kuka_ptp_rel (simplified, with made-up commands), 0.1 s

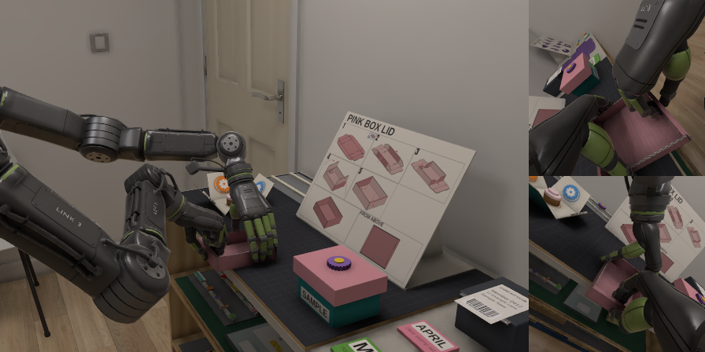R joints 43 16 -68 102 5 -87 69, 485 -3 832, 11 0 -99, 99 0 11, 1, tips 15 41 123, 23 57 124, 6 57 124, -10 42 57, -22 41 51. L joints 62 5 -55 41 83 -72 -69, 575 -2 833, 0 -1 -100, 2 100 -1, 96, tips 13 20 120, 21 -108 123, 4 -106 125, -12 -106 121, -28 -105 102. Torso joints 432. Base. Camera 118 -986 1362, 43 84 -32, 89 -46 0

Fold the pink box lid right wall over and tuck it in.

R: PTP_REL {A1 0.56, A2 -0.63, A3 1.31, A4 -1.76, A5 3.40, A6 -0.50, A7 -1.60}
R: GRIP(0.0)
